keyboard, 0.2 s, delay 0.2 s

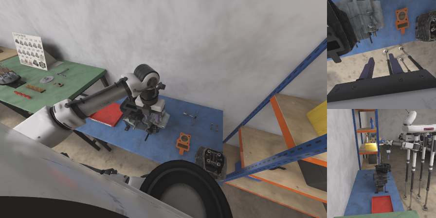R -53 424 301, 0 100 1, 94 0 -35, 42. Base. Head 21 50. Camera 793, 0 77 64, 100 0 0

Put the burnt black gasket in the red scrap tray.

> a48 r3 w21 k1
